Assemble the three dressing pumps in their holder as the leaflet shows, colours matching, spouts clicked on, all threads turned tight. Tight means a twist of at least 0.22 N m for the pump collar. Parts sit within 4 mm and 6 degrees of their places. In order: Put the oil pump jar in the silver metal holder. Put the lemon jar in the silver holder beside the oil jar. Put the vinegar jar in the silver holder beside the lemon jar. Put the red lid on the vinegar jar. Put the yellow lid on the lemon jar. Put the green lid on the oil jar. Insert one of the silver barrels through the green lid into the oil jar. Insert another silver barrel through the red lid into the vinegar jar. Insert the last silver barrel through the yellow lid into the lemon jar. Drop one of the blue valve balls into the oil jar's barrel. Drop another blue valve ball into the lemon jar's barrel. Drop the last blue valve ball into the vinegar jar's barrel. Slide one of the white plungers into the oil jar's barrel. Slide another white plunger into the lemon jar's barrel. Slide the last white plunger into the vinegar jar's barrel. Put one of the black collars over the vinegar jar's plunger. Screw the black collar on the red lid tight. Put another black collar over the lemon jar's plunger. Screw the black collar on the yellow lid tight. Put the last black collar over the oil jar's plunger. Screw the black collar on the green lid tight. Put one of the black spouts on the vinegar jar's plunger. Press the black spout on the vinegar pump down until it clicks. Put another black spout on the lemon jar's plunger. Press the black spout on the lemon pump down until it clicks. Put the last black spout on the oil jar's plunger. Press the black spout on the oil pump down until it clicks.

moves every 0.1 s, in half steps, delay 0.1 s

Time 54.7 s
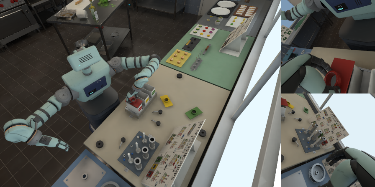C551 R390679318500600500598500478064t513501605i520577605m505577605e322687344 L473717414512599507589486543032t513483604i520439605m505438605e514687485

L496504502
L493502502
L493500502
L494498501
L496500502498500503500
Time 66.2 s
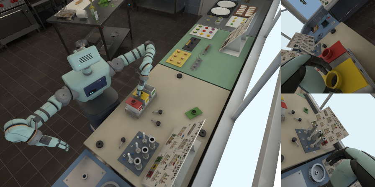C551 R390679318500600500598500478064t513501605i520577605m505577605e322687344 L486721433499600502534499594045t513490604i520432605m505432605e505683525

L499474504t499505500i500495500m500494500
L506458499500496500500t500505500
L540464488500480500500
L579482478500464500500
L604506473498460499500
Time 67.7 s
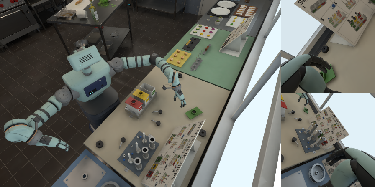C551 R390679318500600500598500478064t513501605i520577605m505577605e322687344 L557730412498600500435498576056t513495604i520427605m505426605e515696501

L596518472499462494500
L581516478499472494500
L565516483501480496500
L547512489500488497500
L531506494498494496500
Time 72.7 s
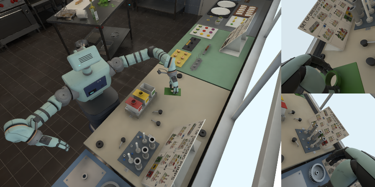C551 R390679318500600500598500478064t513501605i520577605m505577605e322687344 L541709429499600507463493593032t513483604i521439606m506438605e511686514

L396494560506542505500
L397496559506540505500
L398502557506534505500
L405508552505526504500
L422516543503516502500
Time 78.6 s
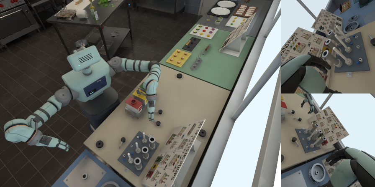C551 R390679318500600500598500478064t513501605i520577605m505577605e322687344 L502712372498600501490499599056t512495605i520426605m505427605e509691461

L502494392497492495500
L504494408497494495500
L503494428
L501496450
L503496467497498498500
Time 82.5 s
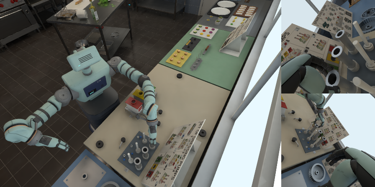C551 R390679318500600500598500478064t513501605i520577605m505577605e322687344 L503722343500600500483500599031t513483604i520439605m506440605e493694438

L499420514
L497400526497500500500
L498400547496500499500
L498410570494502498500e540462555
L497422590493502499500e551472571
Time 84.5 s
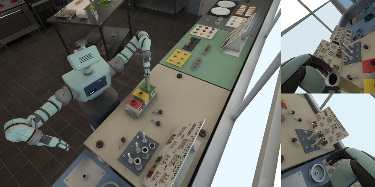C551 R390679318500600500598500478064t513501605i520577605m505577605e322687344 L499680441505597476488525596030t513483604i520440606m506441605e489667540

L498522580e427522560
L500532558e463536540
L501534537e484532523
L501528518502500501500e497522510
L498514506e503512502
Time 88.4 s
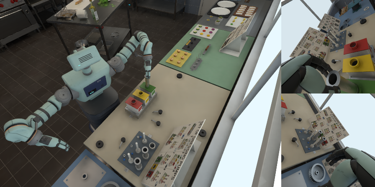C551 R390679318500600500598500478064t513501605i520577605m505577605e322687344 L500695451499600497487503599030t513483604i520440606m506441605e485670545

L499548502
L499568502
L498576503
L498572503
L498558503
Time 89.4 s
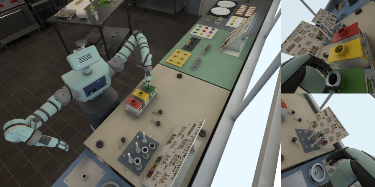C551 R390679318500600500598500478064t513501605i520577605m505577605e323687344 L500719451500600498487502599030t513483604i520440606m505442603e483669547

hold
L502504504t500493499i500504499m500502500
L502502504t501500500i500501500m500501500
L500500503t500501500i500499500m500499500
L500498503t500501500i500498500m500498501
L502496504t500501500i500497500m500497501
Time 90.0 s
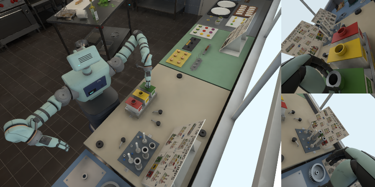C551 R390679318500600500598500478064t513501605i520577605m505577605e323687344 L500719451499600498487502599033t513485604i520438606m505441603e483669546

Lt500502500i500497500m500496501
L499496502t500505500i500493500m500492501
Li500495500m500493501
Lm500495501
hold
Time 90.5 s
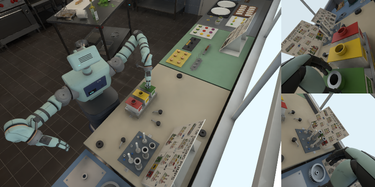C551 R390679318500600500598500478064t513501605i520577605m505577605e322687344 L500718451499600499487501599045t512490604i520432606m505432604e483669546

Lm500499501
L500490503
L500470503
L508452506
L532442515
L551436520e511508496
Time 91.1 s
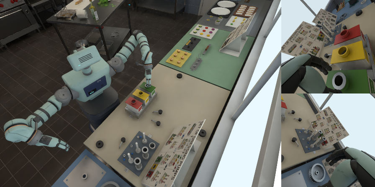C551 R390679318500600500598500478064t513501605i520577605m505577605e322687344 L501713452499600499487501599046t513490604i520432606m505432605e483669547

L557434522501502498500
L554440522
L545448518
L533456513501500498500
L523466510
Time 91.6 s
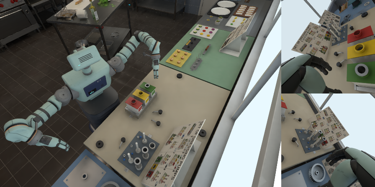C551 R390679318500600500598500478064t513501605i520577605m505577605e322687344 L516695457500600499488501599046t513490604i520432606m505432605e486670545

L515476507
hold
hold
hold
B500502499
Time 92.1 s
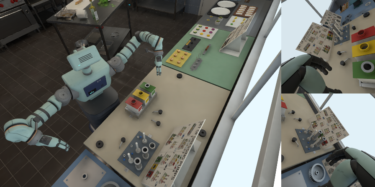C551 R390679318500600500598500478064t513501605i520577605m505577605e322687344 L519692458500600500488500599046t513490604i520432606m505432605e487670544

B501510493
B503522485
B504535477
B505546470
B507554465
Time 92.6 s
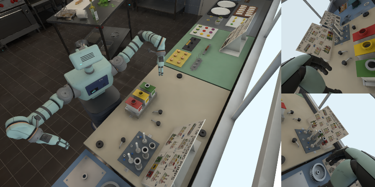C551 R390679322500600501597500474064t513501605i520577605m505577605e325687352 L525691457501600500492500600046t513490604i520432606m505432605e498670544

B508558462
B508560460
B508559461
B507554465
B506546470
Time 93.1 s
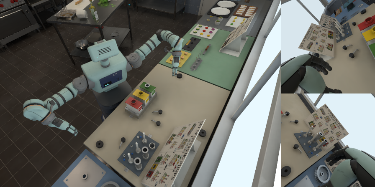C551 R397679342500600500591500459064t513501605i520577605m505577605e337687383 L552692453500600500508500600046t513490604i520432606m505432605e541670543

B505536476
B503525484
B501512492
hold
hold
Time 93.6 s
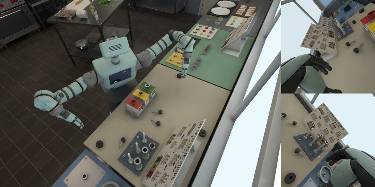C551 R402678349499600500588501453064t513501605i520577605m505577605e342687392 L563692450500600500514500599046t513490604i520432606m505432605e554670541

hold
hold
hold
hold
hold
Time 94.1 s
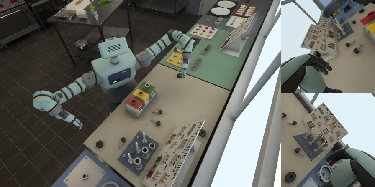C551 R401679349500600500588500453064t513501605i520577605m505577605e342687392 L562692450500600500514500599046t513490604i520432606m505432605e554670541

hold
R516506494500502500500t500504500i500496500m500496500
R540514482500504500500t500505500i500497500m500498500
R566524472500510500500t500502500
R586532463500516500500t500504500i500497500m500498500
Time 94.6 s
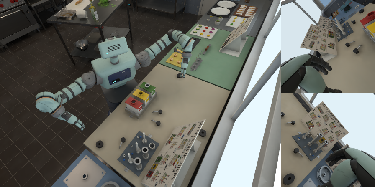C551 R406681346500600501587501451058t513504605i520575605m505575605e348689387 L562691450500600500514500599046t513490604i520432606m505432605e554670541

R598536459498522499500t501511500i500493500m500493499
R603538457498526499500t500501500i500499500m500499500e586528456
R604538455498528499500t500497500i500502500
R604538455496532498500
R606538456496532498500
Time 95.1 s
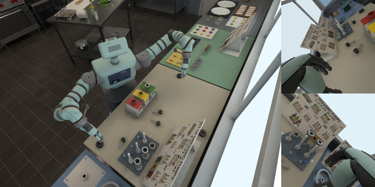C551 R434692333499600502573502432054t513507605i520573605m505573605e371694377 L562692450500600500514500599046t513490604i520432606m505432605e554670541

R607538454496532498500
R605536453496532498500
R604536455496530498500
R595534460496524498500
R583532464496520498500
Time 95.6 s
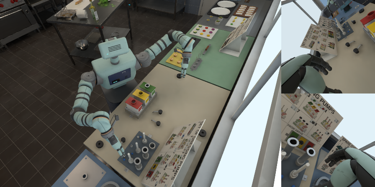C551 R461702321499600501553502415056t513505605i520573605m505574605e394694375 L562692450500600500514500599046t513490604i520432606m505432605e554670541

R567528470496514498500
R551524476496508498500
R536518483496506498500
R524512489
R510506496498502499500
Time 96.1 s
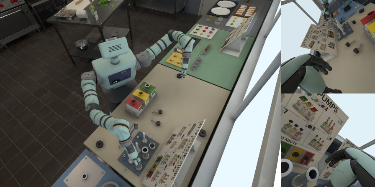C551 R479710313499600501542501409056t513505605i520573605m505574605e416691380 L562692450500600500514500599046t513490604i520432606m505432605e554670541

hold
hold
hold
hold
hold
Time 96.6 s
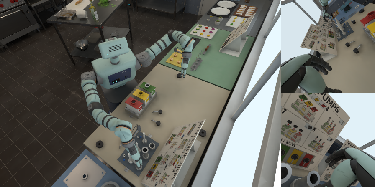C551 R481711312500600500542500409056t513505605i520573605m505574605e419690381 L562692450500600500514500599046t513490604i520432606m505432605e554670541

hold
R495496502
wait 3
R496510505t500505500i500495500m500495500
R496522505
R495532502t500501500i500499500m500499500
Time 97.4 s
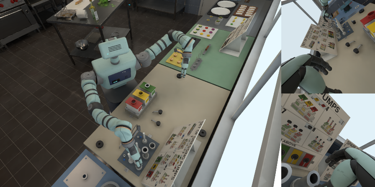C551 R481712312500600500541500409054t513506605i520572605m505573605e418691380 L562692450500600500514500599046t513490604i520432606m505432605e554670541

R495538502501500498500t500505500i500497500m500498500
R497534503t500501500i500499500
R497524503t500504500i500497500m500497500
R496510505t500499500i500501500m500499500
Ri500501500
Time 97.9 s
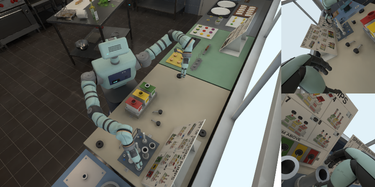C551 R481722312500600500541500409044t513511605i520568605m505568605e415698379 L562692450500600500514500599046t513490604i520432606m505432605e554670541

Ri500501500m500501500
hold
Rt500503500i500497500m500497500
R497498501t500505500i500495500m500495500
Ri500495500m500495500
R497500503t500505500i500495500m500495500
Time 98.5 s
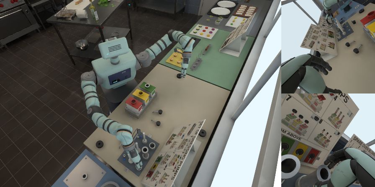C551 R481722312500600500541500409039t513513605i520565605m505565605e415698379 L562692450500600500514500599046t513490604i520432606m505432605e554670541

Rt500505500i500495500m500495500
Ri500495500m500497500
Rt500499500i500495500m500500499
Rt500504499i500499500m500497499
Rt500511498i499498499m500495499
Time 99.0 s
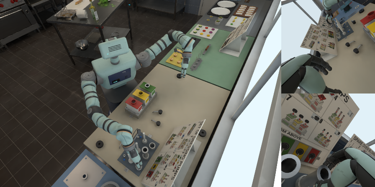C551 R481722312500600500541500409034t513514605i520560606m505562605e415698379 L562692450500600500514500599046t513490604i520432606m505432605e554670541

R495494502t501515497i499496499m500494499
R495474502t501513498
R497448503i499493499m500493498
R498422506t501512498
R496398509t501513497
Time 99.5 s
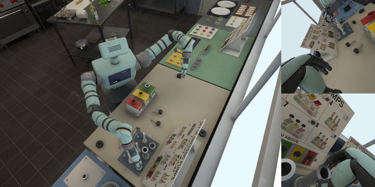C551 R481715312500600500542500409031t513517605i520561605m505561605e416695379 L562692450500600500514500599046t513490604i520432606m505432605e554670541

R495388517t501514497m500493498
R493388527
R490396544498494499500
R488410564496488498500
R483436586496480498500e450514479
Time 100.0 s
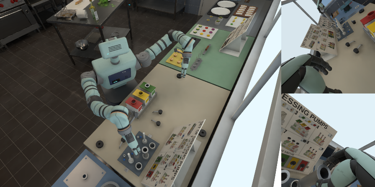C551 R480686320501600499544499410031t513517604i520560606m505561605e420678383 L562692450500600500514500599046t513490604i520432606m505432605e554670541

R478462603494470498500e436530471
R476482612495464496500
R479494615498462495500
R481498616498460495500
R481498616498460495500
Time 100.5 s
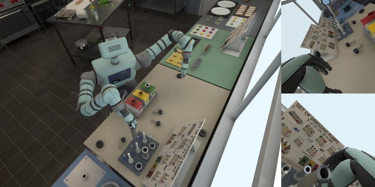C551 R476679349507600493569491428031t513517604i520560606m505561605e403686377 L562692450500600500514500599046t513490604i520432606m505432605e554670541

R479500615498458495500
R479500615498458495500e476522496
R479500615501458494500e484520497
R479500615501460494500e486516498
R479500615501462494500e492512499
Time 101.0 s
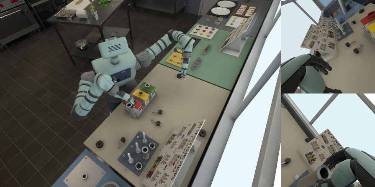C551 R471679383517598493591482463031t513517604i520560606m505561605e393691375 L562692450500600500514500599046t513490604i520432606m505432605e554670541

R480502613501464494500e500508500
R481508610502470494500e504508500
R483514601502476496500e509506499
R485524581503484499500
R487532560
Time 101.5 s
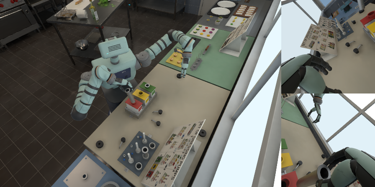C551 R467682411523597496596477487031t513517604i520560606m505561605e394692375 L562692450500600500514500599046t513490604i520432606m505432605e554670541

R491532535
R496528515
R495516507
hold
R497496501
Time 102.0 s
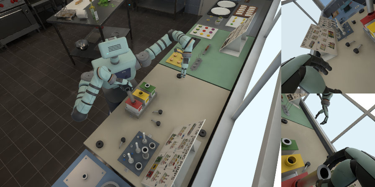C551 R466689415522597498597478487031t513517604i520560606m505561605e393694375 L562692450500600500514500599046t513490604i520432606m505432605e554670541

hold
hold
R497500501498500495500
R497504501497500492500
R497504501e505526498
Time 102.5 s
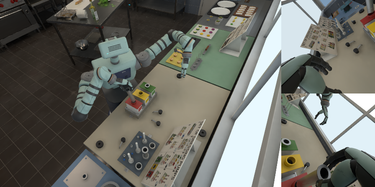C551 R466689415525597497596475488031t513517604i520560606m505561605e393696375 L562692450500600500514500599046t513490604i520432606m505432605e554670541

R496504500
R495504502
R495502502
R497500501501500503500
R503500499501500507500
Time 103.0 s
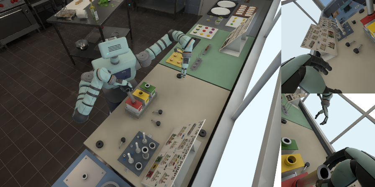C551 R466691415524597497596475488031t513517604i520560606m505561605e394698375 L562692450500600500514500599046t513490604i520432606m505432605e554670541

R509500499502500512500
R513498499501500513500
R515498500500500515500
R515500500502500516500
R513502499503500514500
